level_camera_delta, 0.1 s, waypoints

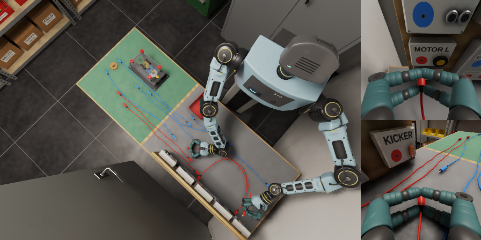R 56 1346 19, -88 47 2, 3 0 100, 0, tips 19 -6 108, 19 6 109, -19 11 109, -19 -10 109. L 348 1206 -331, -61 47 -64, -73 -1 69, 0, tips 19 5 106, 19 -5 104, -19 -9 110, -19 11 109. Base. Camera 2213, 0 99 15, 100 0 0

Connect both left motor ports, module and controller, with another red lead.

R499500500501499500501t500500499i500500499m500497499r500503498 L500500500500500500501t500490490i500513486m500521478r500478478 B500500500
